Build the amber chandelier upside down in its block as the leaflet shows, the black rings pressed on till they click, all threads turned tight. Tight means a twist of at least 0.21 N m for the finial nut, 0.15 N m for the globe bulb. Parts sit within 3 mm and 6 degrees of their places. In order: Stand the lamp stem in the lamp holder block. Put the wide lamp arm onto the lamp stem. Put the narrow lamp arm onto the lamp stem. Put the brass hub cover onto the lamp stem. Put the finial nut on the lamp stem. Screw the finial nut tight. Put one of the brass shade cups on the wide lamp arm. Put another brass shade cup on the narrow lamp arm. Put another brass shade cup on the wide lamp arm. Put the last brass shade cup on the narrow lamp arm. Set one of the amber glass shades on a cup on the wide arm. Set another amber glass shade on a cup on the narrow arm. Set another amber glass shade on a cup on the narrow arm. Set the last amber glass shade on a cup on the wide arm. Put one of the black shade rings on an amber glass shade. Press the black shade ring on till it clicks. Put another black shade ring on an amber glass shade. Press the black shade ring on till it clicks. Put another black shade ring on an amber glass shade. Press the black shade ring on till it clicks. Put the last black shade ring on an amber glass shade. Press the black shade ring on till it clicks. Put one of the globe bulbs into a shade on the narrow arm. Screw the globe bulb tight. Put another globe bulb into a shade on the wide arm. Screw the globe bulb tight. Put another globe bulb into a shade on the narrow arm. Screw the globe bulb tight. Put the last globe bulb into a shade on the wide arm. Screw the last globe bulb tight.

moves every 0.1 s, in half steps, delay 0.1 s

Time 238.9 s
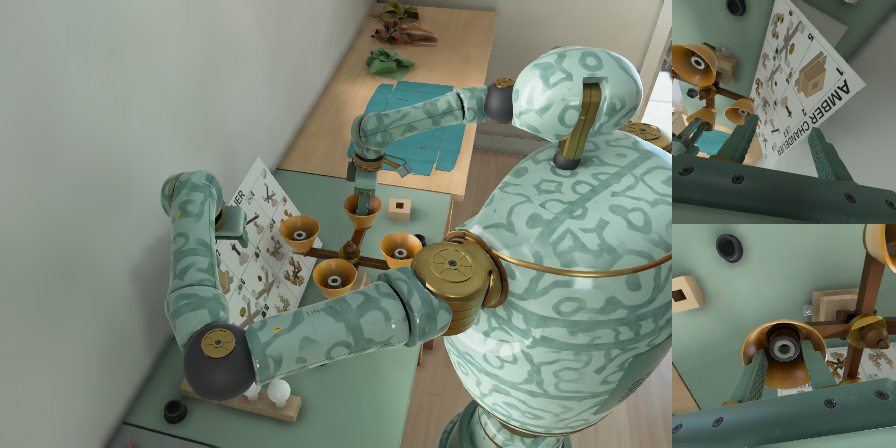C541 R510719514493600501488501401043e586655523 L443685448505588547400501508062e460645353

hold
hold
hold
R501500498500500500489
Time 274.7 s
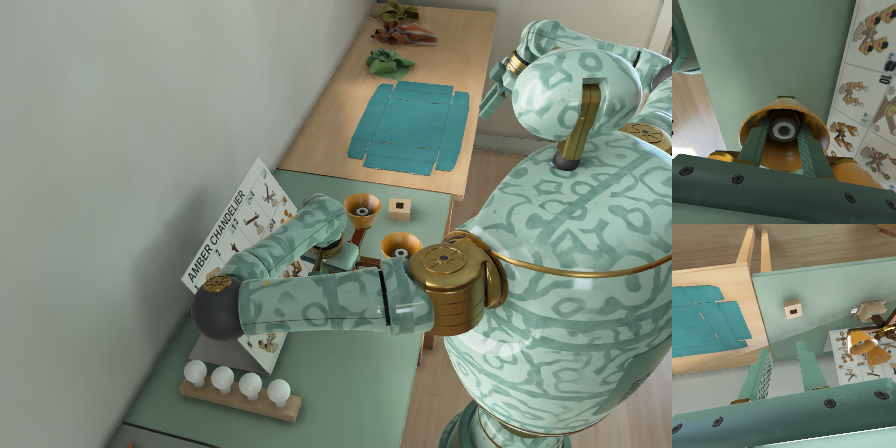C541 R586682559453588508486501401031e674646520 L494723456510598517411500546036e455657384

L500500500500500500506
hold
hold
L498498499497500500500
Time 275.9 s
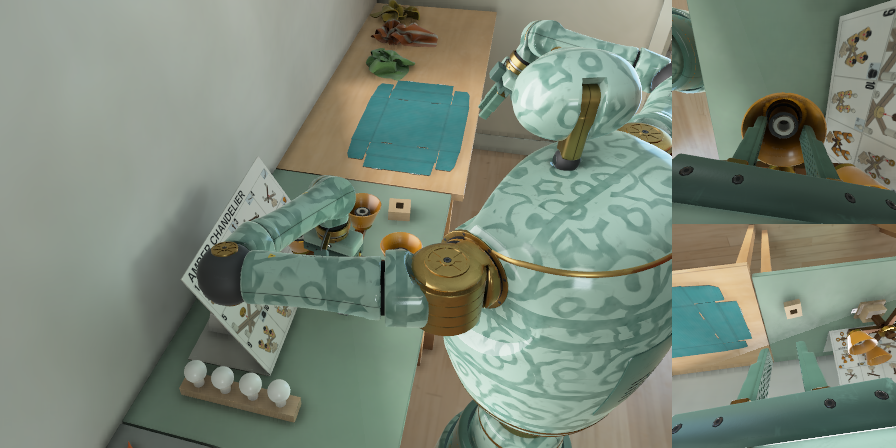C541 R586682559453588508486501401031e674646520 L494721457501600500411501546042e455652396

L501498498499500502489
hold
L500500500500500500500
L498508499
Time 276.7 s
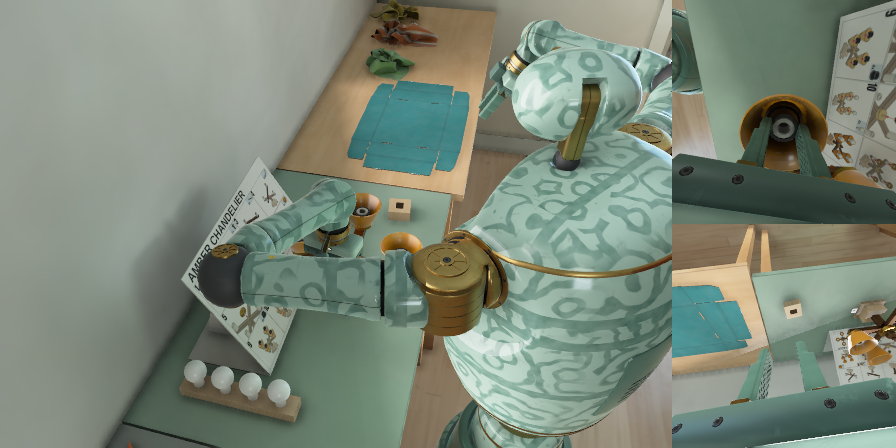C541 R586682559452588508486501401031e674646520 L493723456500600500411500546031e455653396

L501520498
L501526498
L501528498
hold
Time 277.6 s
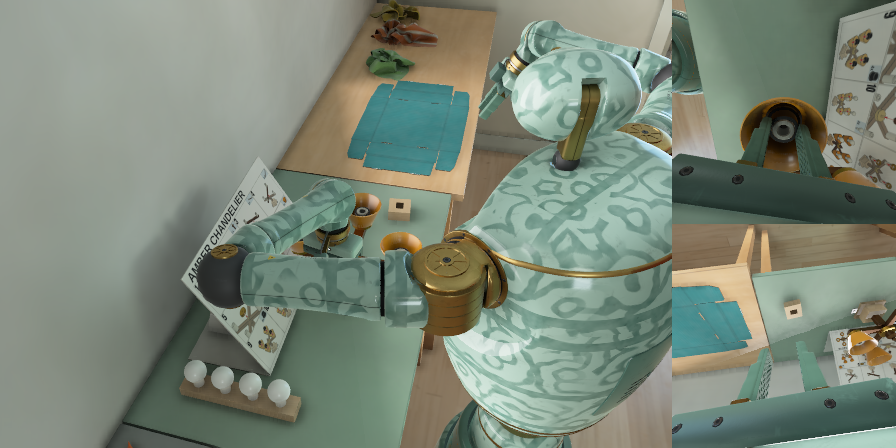C541 R586683559453588508486501401031e674647520 L493721456501600499411501546031e455652396

L471454466500466500500
L449478448500444500512
L430494428500424500500
L419506416500410500506
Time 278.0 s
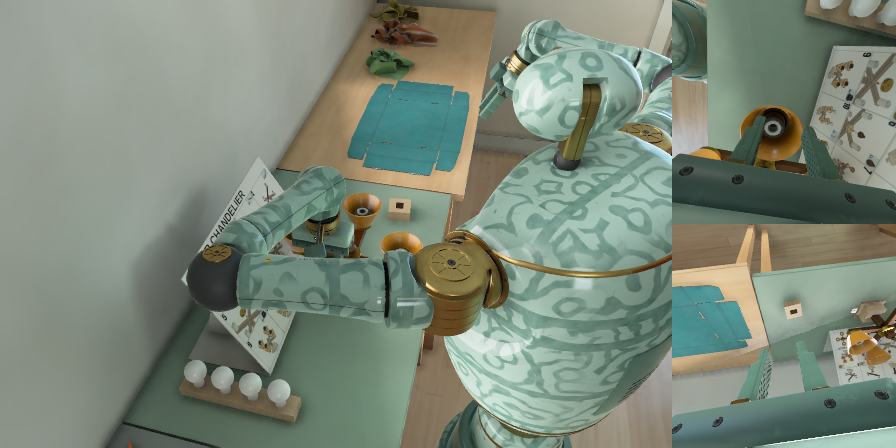C541 R586683559452588508486501401031e674646520 L487711449501600500403501524045e454645386

L418526413500408500500
L423548417498412499507
L423564420498414499500
L425570421499416502505
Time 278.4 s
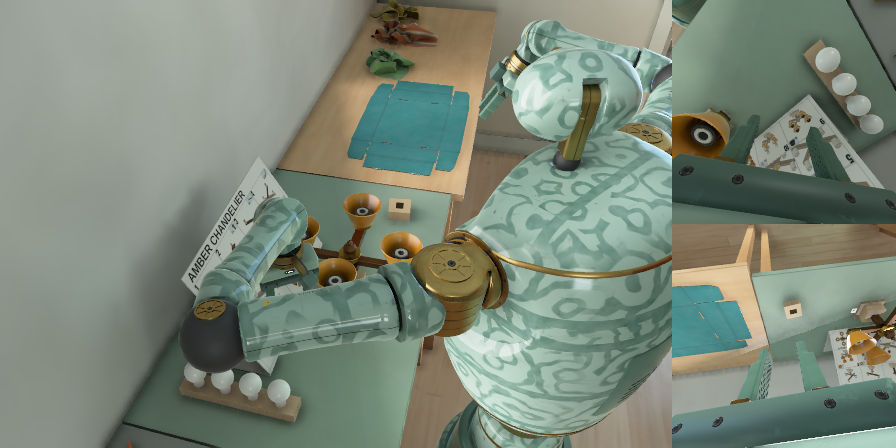C541 R586682559452588508486501401031e674646520 L470716432501600500409501459058e457648362

L427570422499418502500
L431566429499426502500
L449558448499446502500
L471546469500466500500
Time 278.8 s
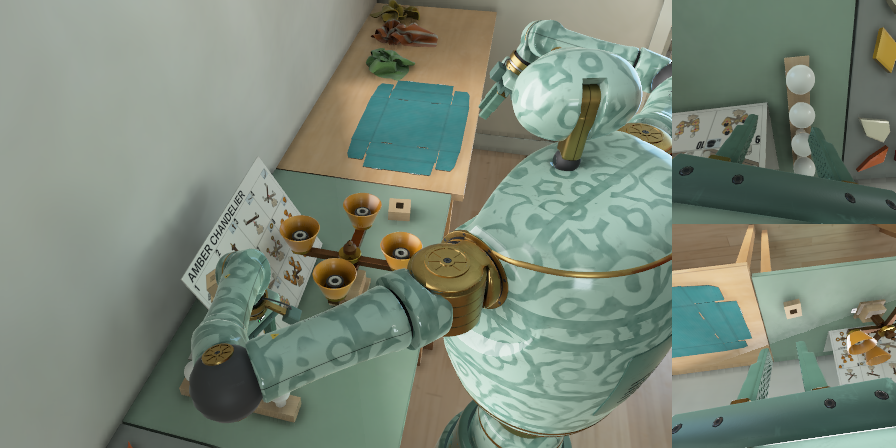C541 R586682559452588508486501401031e674646520 L455731415501600499448500415063e462651348

L487526487
L497508495500496503503
hold
hold
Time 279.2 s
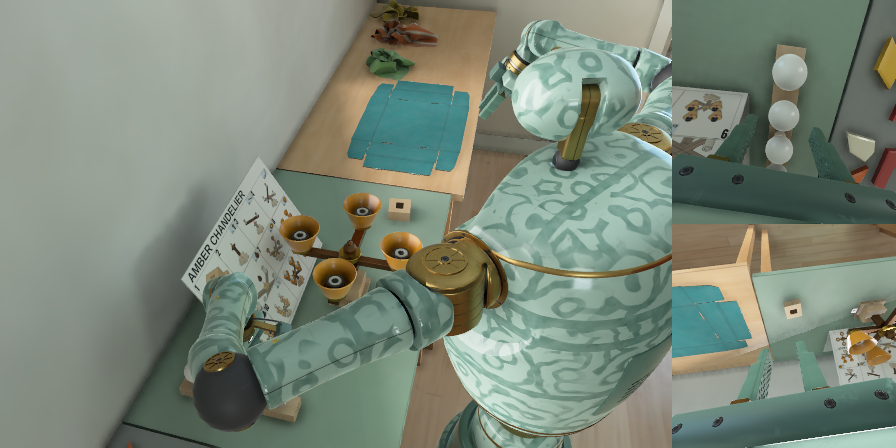C541 R586682559453588508486501401031e674646520 L451737411501600499462500408066e463652347

hold
hold
L500524503
L500548503501502498500
L500556500
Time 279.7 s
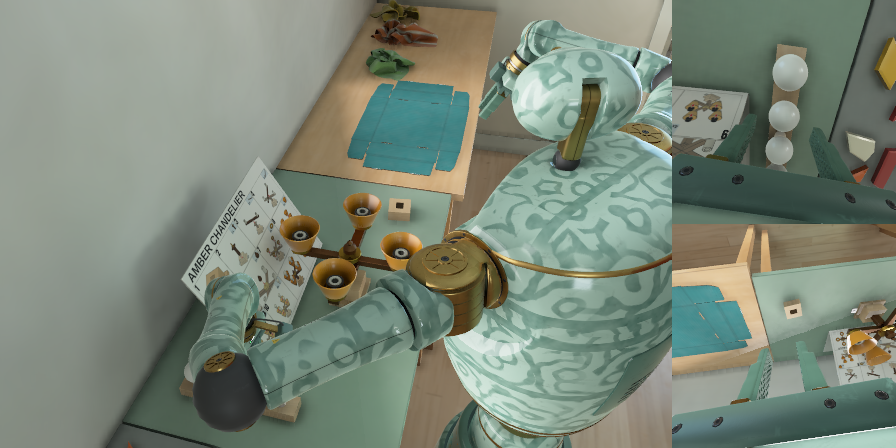C541 R586682559452588508486501401031e674646520 L451739411500600499462499408066e462652348

L498548499e492506519
L501530498
L503512500
L501504498
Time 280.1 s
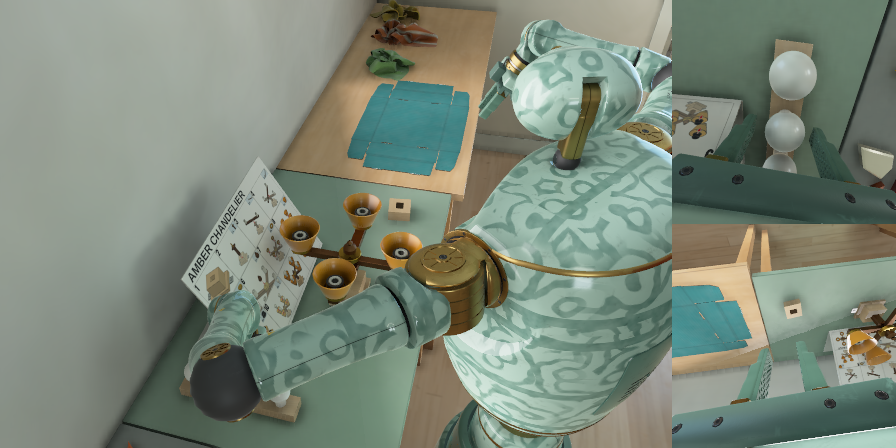C541 R586682559453588508486501401031e674646520 L451749411501600500461500408066e461654352

hold
hold
L500498500500500500460
L500498500500500500460
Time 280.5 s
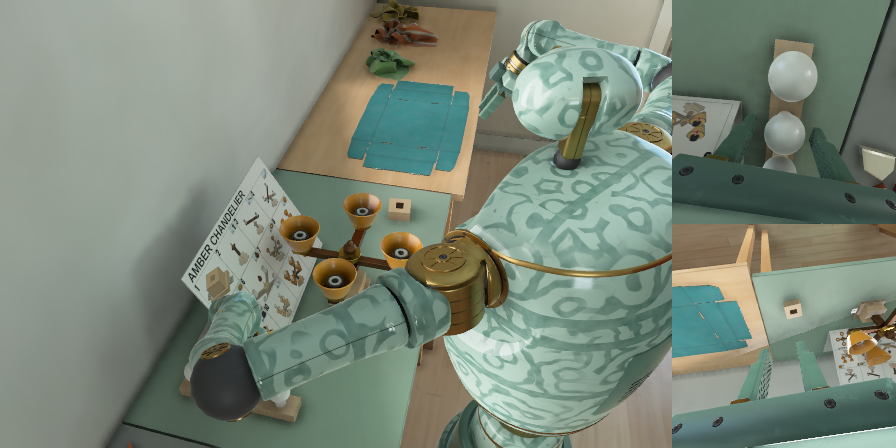C541 R586682559453588508486501401031e674646520 L451750411501600500461500408066e461654352

L500500500500500500460
L500500500500500500490
L501500498500500500490
L501500498500500500490
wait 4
L500468500
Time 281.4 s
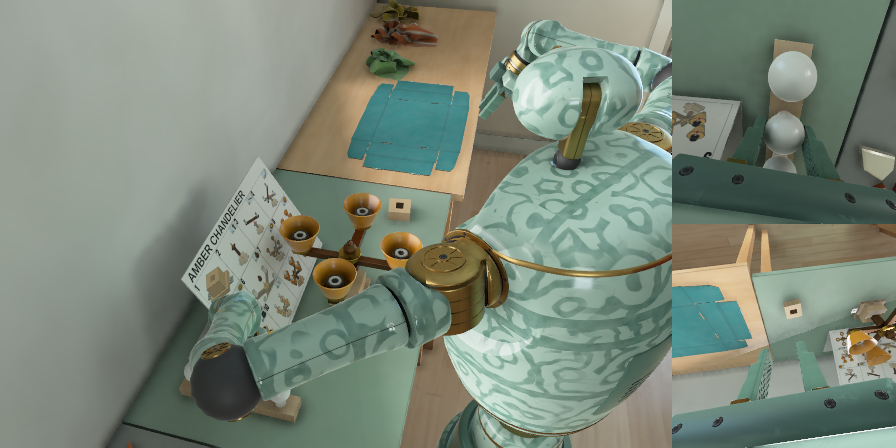C541 R586682559453588508486501401031e674646520 L451750411501600500461500408043e461654352

L502434501
L509404508
L522388518
L542392534
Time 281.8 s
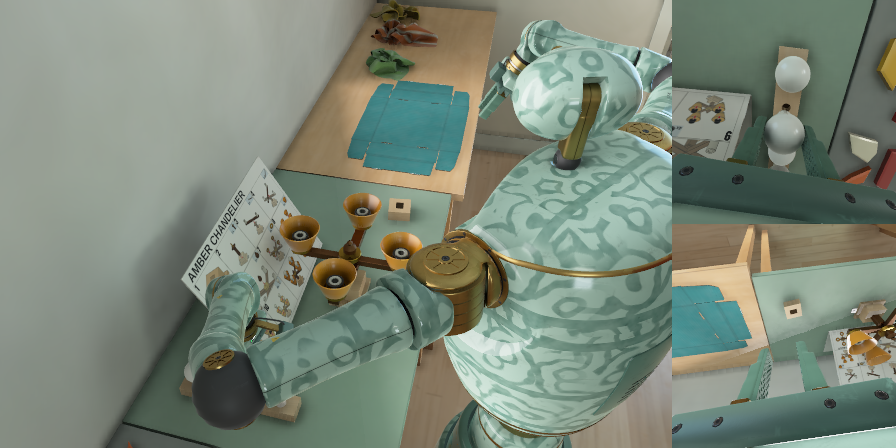C541 R586682559453588508486501401031e674646520 L452735412501600500461500408043e462652347

L561408549
L576420562
L585426569e471476567
L590428573
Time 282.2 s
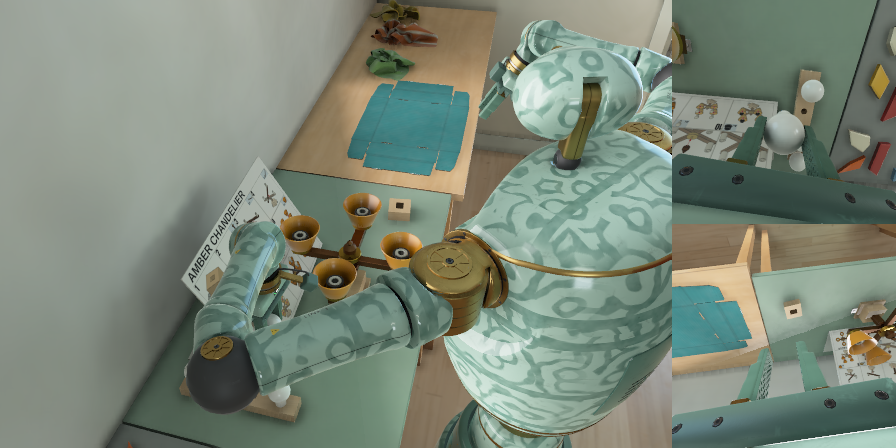C541 R586682559453588508486501401031e674646520 L465715424501600500461500408043e461649351

L592430574
L593438573
L591450572
L596468578
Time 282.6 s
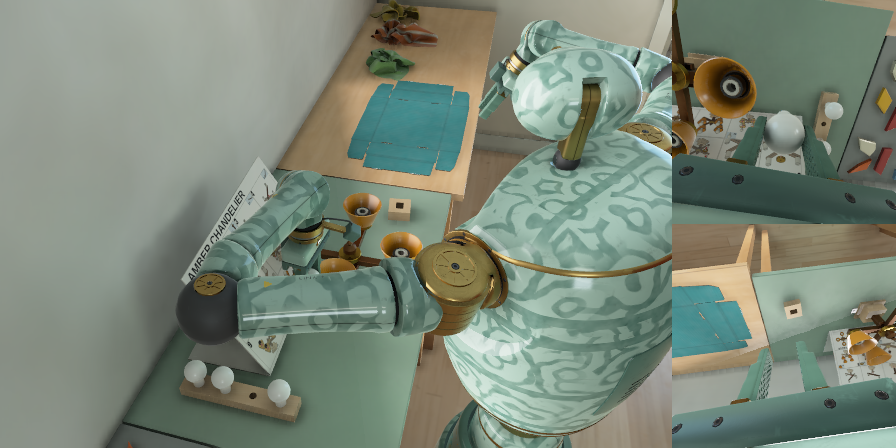C541 R586682559453588508486501401031e674646520 L484702439500600499461499408043e455641370

L602488583
L607498587
L607500587
L608498585
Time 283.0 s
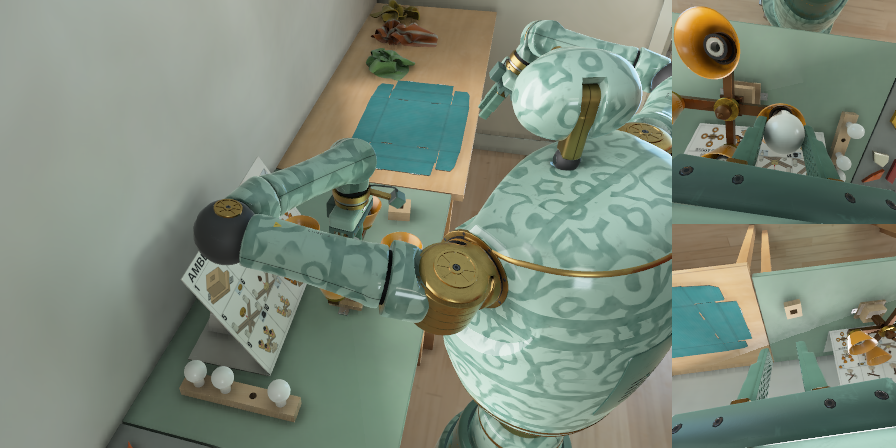C541 R586683559453588508486501401031e674646520 L505699456500600499461499408043e457634399

L605500583
L591502572
L574508558
L548522539
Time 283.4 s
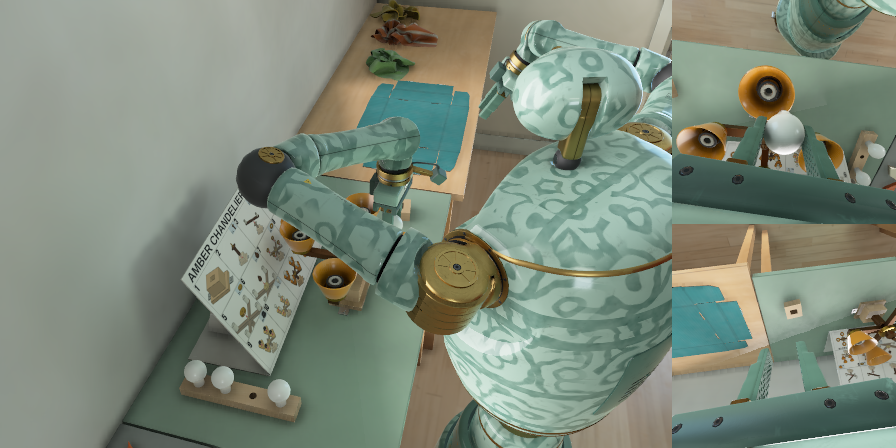C541 R586683559453588508486501401031e674646520 L525700472500600499461499408043e469630425

L526534521e517530529
L511526509e504528514
hold
hold
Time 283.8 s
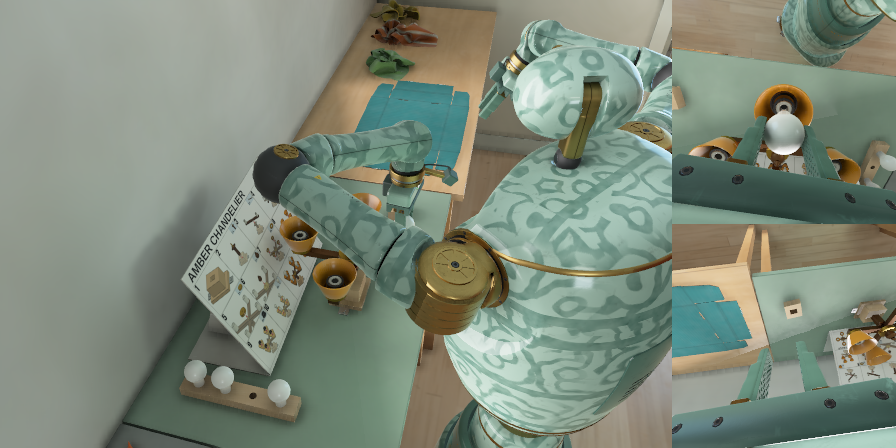C541 R586683559453588508486501401031e674646520 L531705476501600499461500408043e474634433

hold
hold
L498504499
L497508500
L497510500
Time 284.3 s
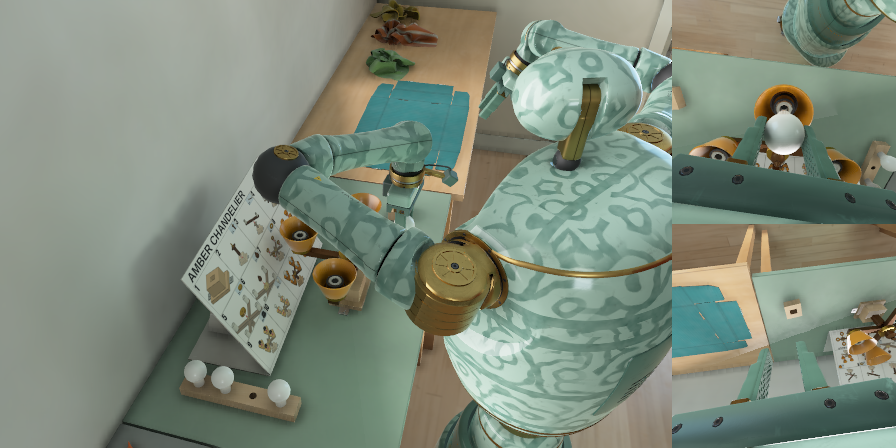C541 R586682559452588508486501401031e674646520 L531705477501600500461500408043e474635433

L500510500
L500510500
L500510500
L498510499
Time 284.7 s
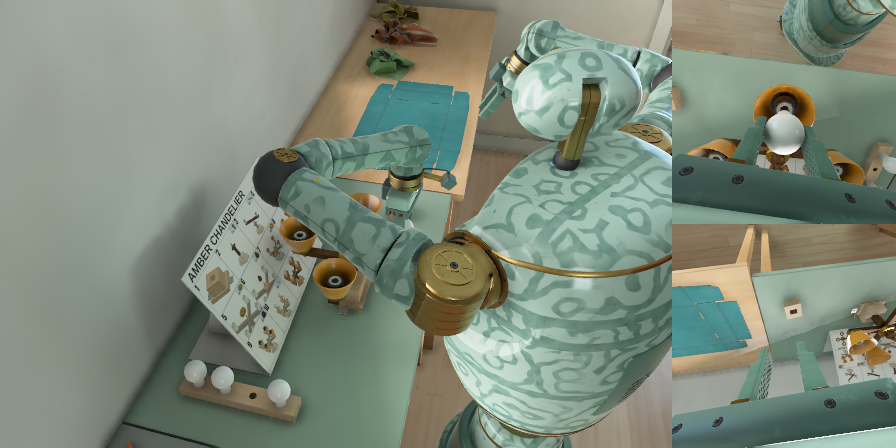C541 R586682559453588508486501401031e674646520 L530707477501600500461500408043e474636433

L498508499500500503500
L498508499
L500510500500500500500
L500510500
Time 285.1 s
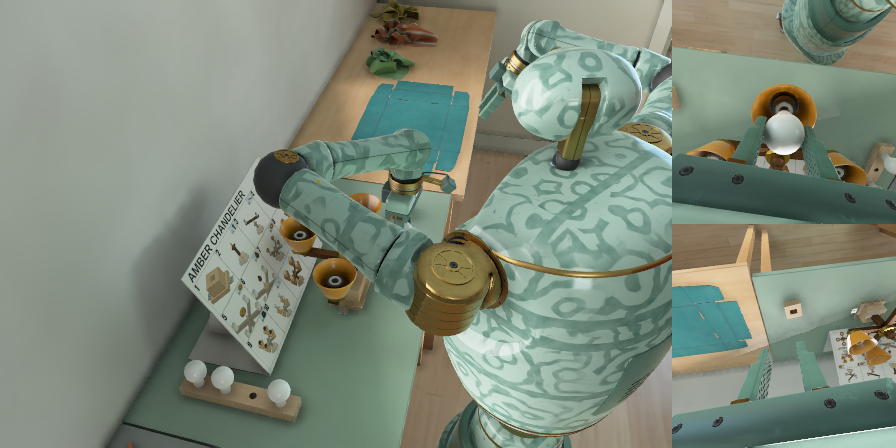C541 R586682559453588508486501401031e674646520 L530709477500600500461499408043e474637434

L500510500
L500510500
L501508498
L498506499
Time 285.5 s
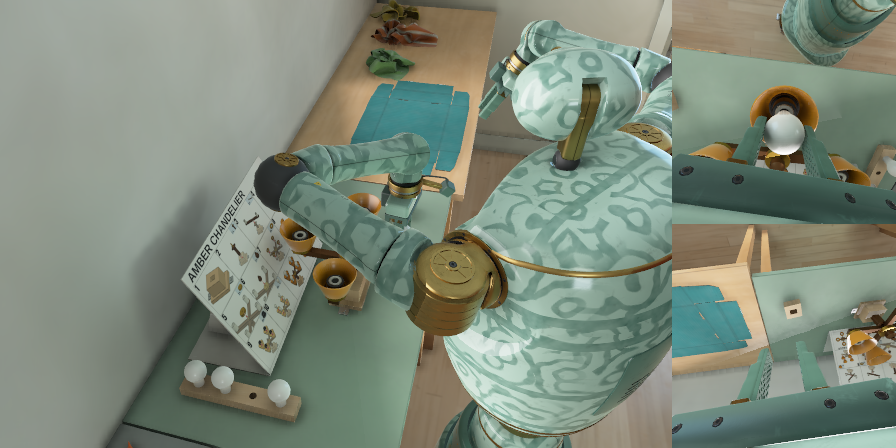C541 R586682559453588508486501401031e674646520 L530712477501600499461500408043e474639434

hold
hold
L500500500500548500500
L500500500500596500500
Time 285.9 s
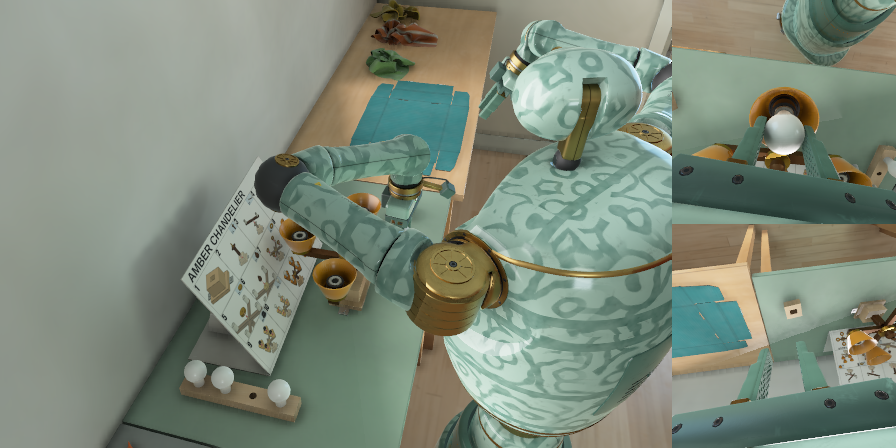C541 R586683559452588508486501401031e674646520 L530712477500600500461500408043e474639434

L500500500500616500500e494542495
L500502500500616500500
L500502500500616500500
L500502500499618502500e498540499
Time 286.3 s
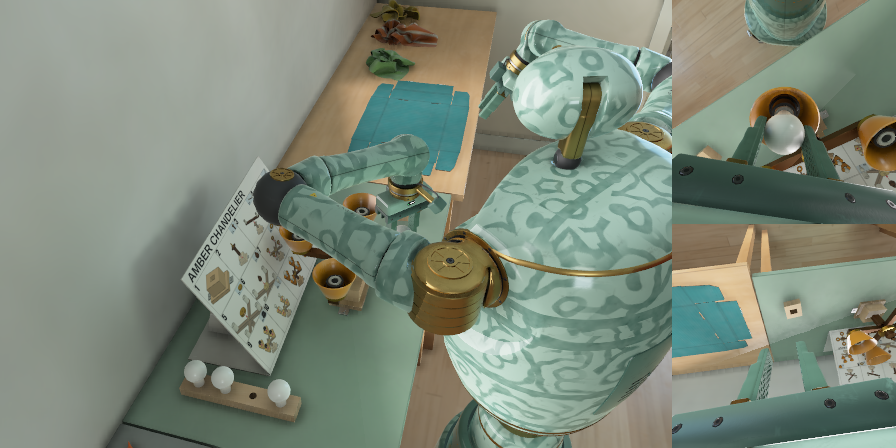C541 R586682559452588508486501401031e674646520 L530712477501600500408500460043e473647433

L500502500499618502500
L500502500500618500500
L500500497502616501500e503538497
L500500497502618501500
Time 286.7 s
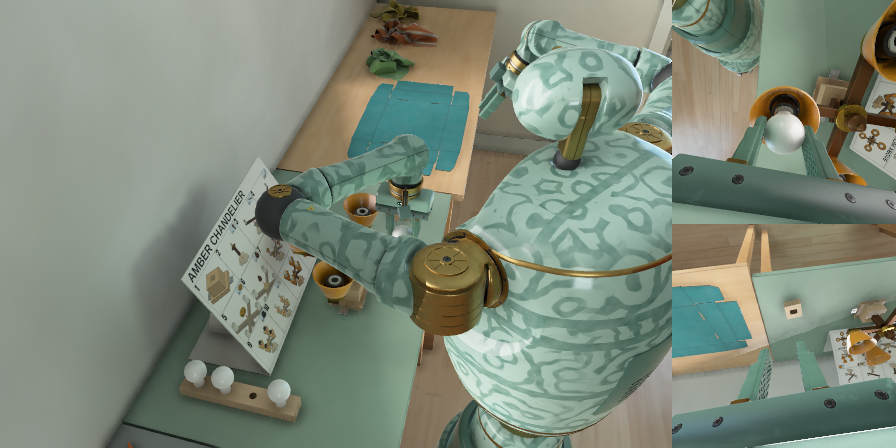C541 R586683559452588508486501401031e674646520 L530713477501600499410501544043e473655433

L500500500500618503500
L500500500500618503500e508538499
L500500500500616503500
L498500499502616501500e511542496
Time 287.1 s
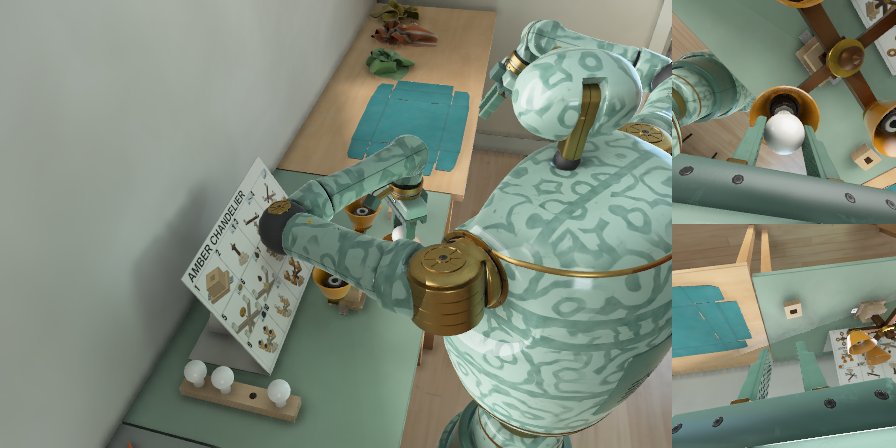C541 R586682559452588508486501401031e674646520 L530713477501600499476501597043e474663432

L498500499500618500500
L500502500500618500500
L500502500500618500500e515540497
L500502500500618500500
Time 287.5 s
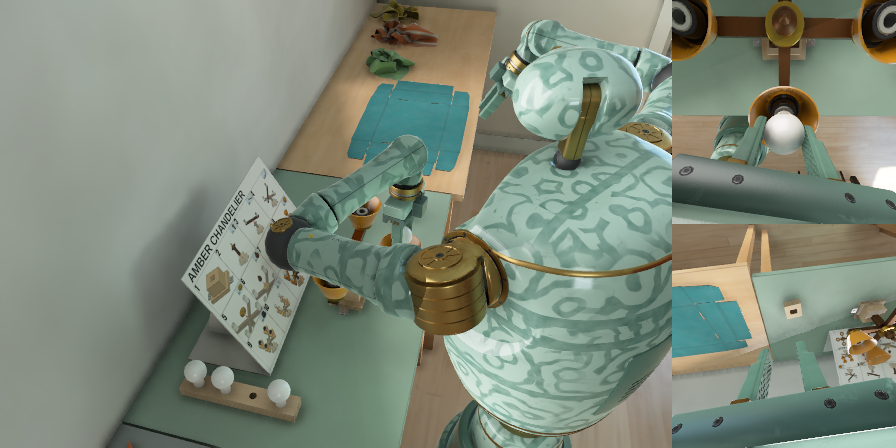C541 R586682559452588508486501401031e674646520 L530713477500600499558500581043e476671431

L500502497500618500500
L498502499500616500500
L500502500500616500500e506510499
L500500500500618500500e499496502
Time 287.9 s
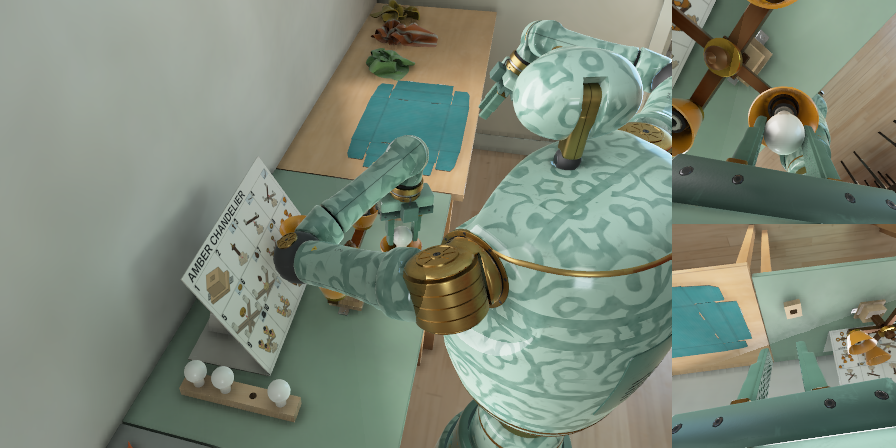C541 R586682559452588508486501401031e674646520 L530713477501600499600499509043e479678430

L498500499500618500500e497494500
L498500499502612501500
L498500499500580503500e502502501
L500500500500544503515e497490503
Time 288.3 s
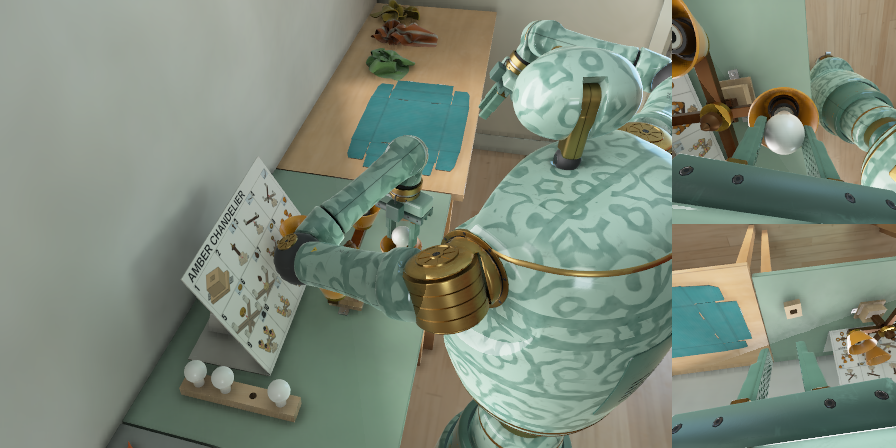C541 R586682559452588508486501401031e674646520 L530713477501600499573499431043e479679430

L499500502500518500500
hold
hold
hold
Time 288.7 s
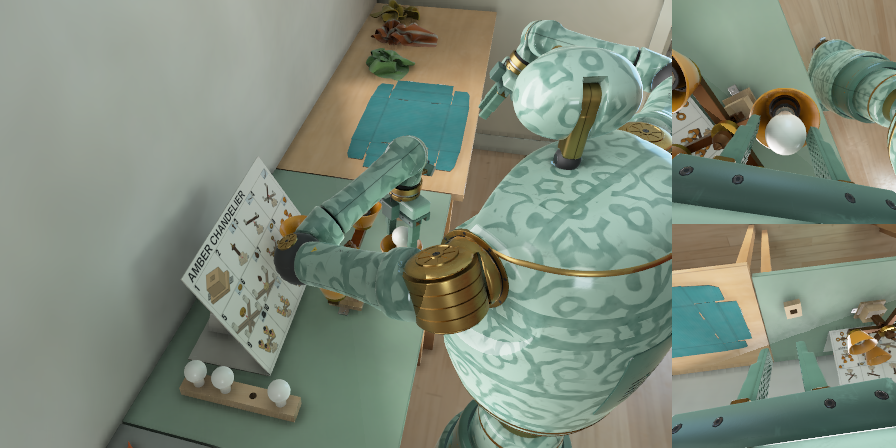C541 R586683559453588508486501401031e674646520 L530713477501600499557499418058e479678430

hold
L501498498500454500500
L501498498500406500500
L500498500502388501500
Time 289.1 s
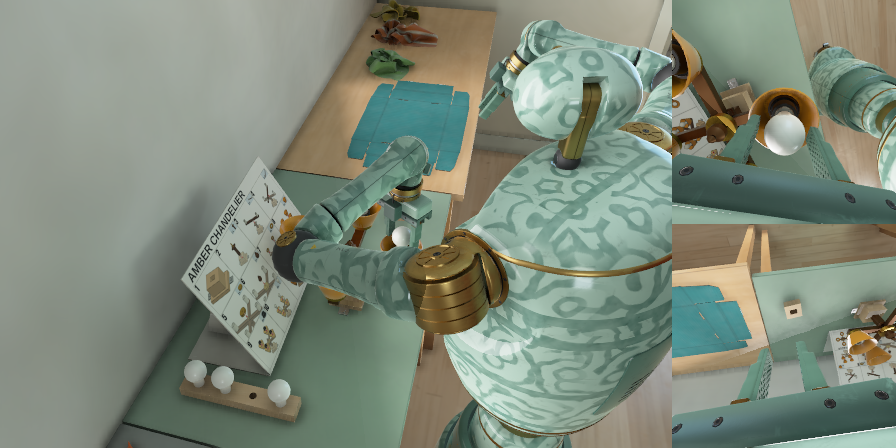C541 R586683559453588508486501401031e674646520 L530713477501600499574499433058e478677430

L500500500500386500500e486464504
L498500499500386500500
L500498497500386500500
L501498498500386500500e492464504
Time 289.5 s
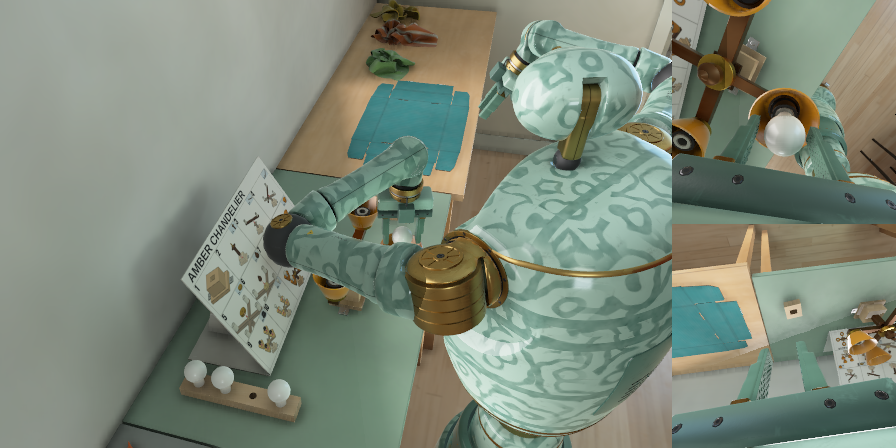C541 R586683559453588508486501401031e674646520 L530713477500600499599500510058e475668431

L503498500500386500500
L500498500500386500500
L500498500503386500500e496466502
L500500500501386498500
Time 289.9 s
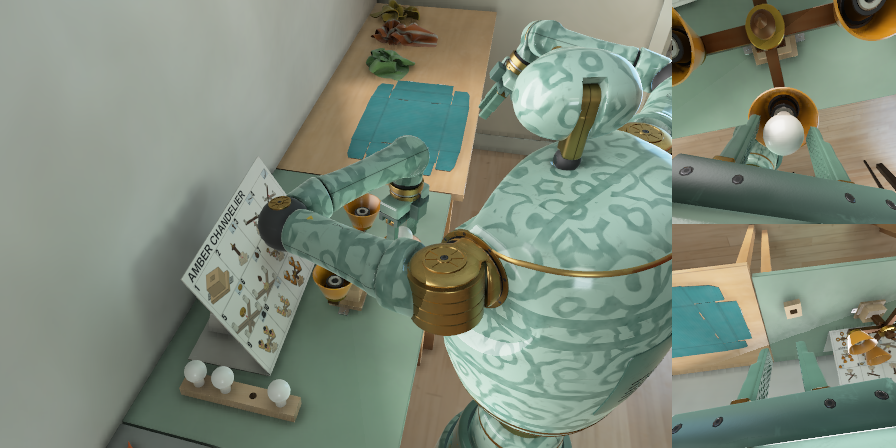C541 R586683559453588508486501401031e674646520 L530713477500600499559501581058e473660433

L500498500500386500500
L500500500500386500500
L500500500500388500500e500468503
L501498498500386500500
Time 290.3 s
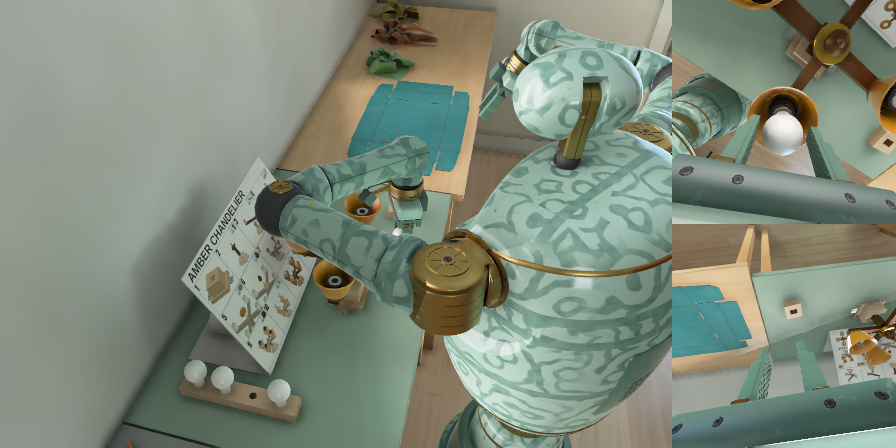C541 R586683559453588508486501401031e674646520 L530713477500600500479500598058e473652433

L501498498500386500500
L500498500501388498500
L500498500501392498500
L498498499500422500500
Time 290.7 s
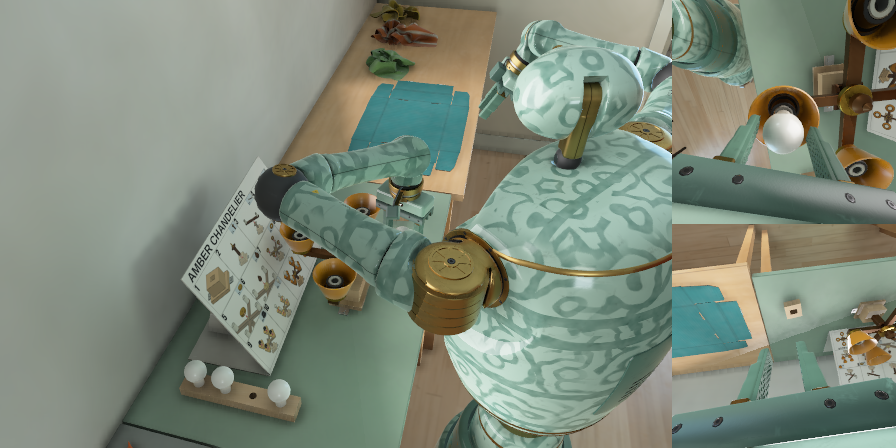C541 R586683559453588508486501401031e674646520 L530713477500600500414500550058e474644434

L500500497500458500460e502492501
L501500498500482500460
L500498500500494500460
L499498502500500500490
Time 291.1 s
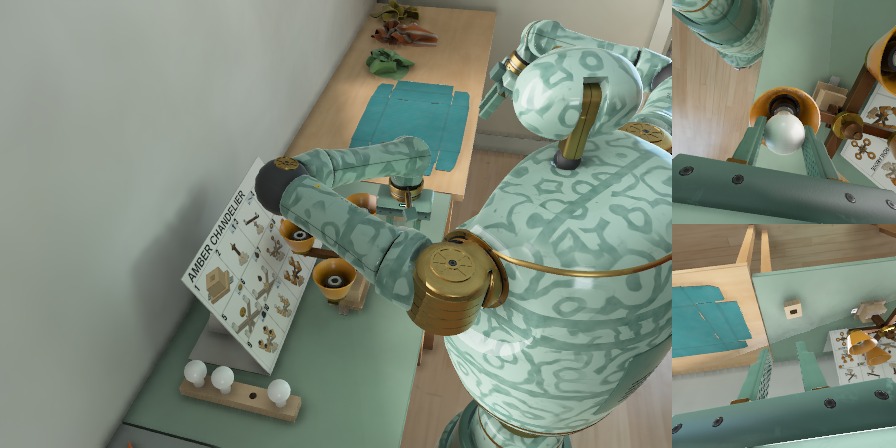C541 R586683559453588508486501401031e674646520 L530713477500600499403500523042e474641434

L500498500500502500490
L500500500500502500490
hold
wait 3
L500500497500546500500
